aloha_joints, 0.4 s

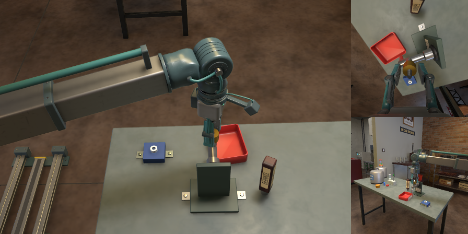R joints -43 95 201 203 0 -95 -146, 679 586 153, 0 0 -100, 15 -99 0, 43. Torso joints 595. Base. Camera 973 -19 919, -38 58 -72, 87 49 -7
[-0.749, 1.659, 0.201, 0.203, 0.001, -1.662, -2.545, 0.44, 0.595, 0.000, 0.000, 0.000]

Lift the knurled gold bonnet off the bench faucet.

[-0.749, 1.657, 0.200, 0.203, 0.003, -1.658, -1.562, 0.44, 0.595, 0.000, 0.000, 0.000]
